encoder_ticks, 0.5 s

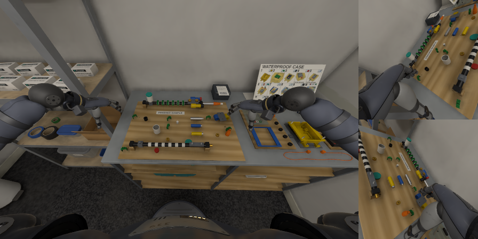R joints 38 71 -35 119 75 -64 6, 481 -283 202, 0 0 -100, 83 56 0, 96, tips 15 -12 123, 21 106 124, 4 106 125, -13 107 122, -28 104 102. L joints 36 74 -31 115 79 -63 2, 491 320 211, 0 0 -100, -86 52 0, 96, tips 15 12 123, 21 -106 124, 4 -106 125, -13 -107 122, -28 -104 102. Torso joints 784. Base. Head 0 50. Camera 127 0 631, 64 0 -77, 0 -100 0
2475,2856,1654,3407,2903,1317,2116,96,15,-12,123,21,106,124,4,106,125,-13,107,122,-28,104,102,2455,2889,1692,3360,2947,1329,2076,96,15,12,123,21,-106,124,4,-106,125,-13,-107,122,-28,-104,102,784,0,0,2048,2046,2617

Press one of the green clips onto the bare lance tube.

2474,2856,1655,3408,2903,1317,2116,96,15,-12,123,21,106,124,4,106,125,-13,107,122,-28,104,102,2455,2889,1692,3361,2947,1329,2077,72,15,12,123,16,-106,124,6,-44,75,-9,-40,66,-21,-39,66,784,0,0,2048,2048,2617
